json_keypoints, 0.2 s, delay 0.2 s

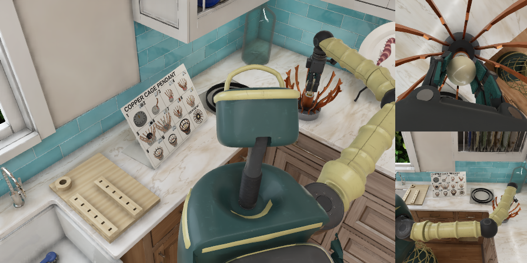R 818 -638 169, 0 0 -100, -88 47 0, 52. Base. Camera -445 258 1143, 72 -19 -66, -24 -97 1
{"arm": {"points": [817.9, -637.2, 289.4, 849.5, -654.5, 169.3, 785.6, -620.7, 169.4]}, "base": [0.0, 0.0, 0.000]}

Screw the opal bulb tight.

{"arm": {"points": [818.5, -637.3, 289.5, 855.0, -657.0, 169.4, 781.2, -618.2, 169.5]}}
